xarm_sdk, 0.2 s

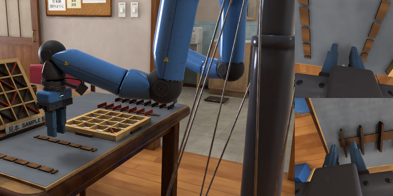R 344 -333 768, 0 0 -100, 100 0 0, 27. L 417 318 802, 0 0 -100, 1 -100 0, 26. Base. Camera -249 1004 1120, 46 -86 -23, -88 -47 1
right.set_servo_cartesian([344.4, -333.4, 768.4, 179.7, 0.0, 90.2])
right.set_gripper_position(242)
left.set_servo_cartesian([416.8, 318.0, 801.8, -180.0, -0.1, 0.4])
left.set_gripper_position(236)
base.move(0.0, 0.0, 0.0)

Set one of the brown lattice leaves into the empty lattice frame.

right.set_servo_cartesian([344.3, -332.3, 753.3, 179.8, 0.0, 90.2])
base.move(0.1, -0.1, 0.0)
